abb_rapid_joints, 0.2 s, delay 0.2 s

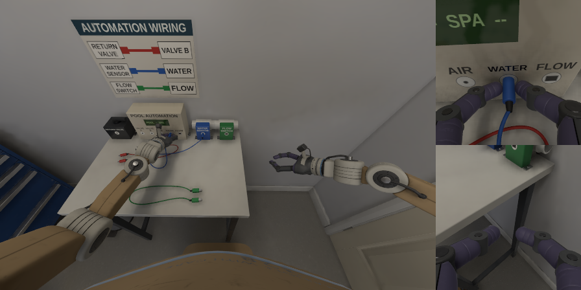R joints 27 62 -50 107 -25 -6 148, 450 -240 89, 57 60 -56, 73 -69 0, 16, tips 0 -17 145, 0 16 146. L joints 25 11 -23 73 5 -35 112, 632 252 56, 87 -2 -48, -2 -100 0, 12, tips 0 15 146, 0 -14 146. Torso joints 585. Base. Head 0 49. Camera 94 -2 591, 66 0 -75, 0 -100 0
T_ROB_R: MoveAbsJ [27.3,61.8,-49.8,107.1,-24.9,-5.6,147.8], vmax, fine, tool0;
T_ROB_R: g_MoveTo 15.9;
T_ROB_R: Set_thumb [0.0,-16.9,145.0];
T_ROB_R: Set_index [0.0,15.6,145.5];
T_ROB_L: MoveAbsJ [24.5,11.4,-23.4,73.3,5.4,-34.5,111.6], vmax, fine, tool0;
T_ROB_L: g_MoveTo 12.3;
T_ROB_L: Set_thumb [0.0,15.1,145.6];
T_ROB_L: Set_index [0.0,-13.8,146.2];
Set_torso [584.6];
Set_base [0.0,0.0,0.0];
Set_head [0.0,48.7];

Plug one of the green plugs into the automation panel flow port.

T_ROB_R: MoveAbsJ [34.0,52.5,-54.1,107.2,-35.0,-5.3,142.8], vmax, fine, tool0;
T_ROB_R: g_MoveTo 20.2;
T_ROB_R: Set_thumb [0.0,-18.5,146.2];
T_ROB_R: Set_index [0.0,18.3,146.5];
T_ROB_L: MoveAbsJ [18.2,17.1,-20.9,89.8,-1.5,-42.3,115.3], vmax, fine, tool0;
T_ROB_L: g_MoveTo 19.9;
T_ROB_L: Set_thumb [0.0,18.3,145.6];
T_ROB_L: Set_index [0.0,-18.3,146.2];
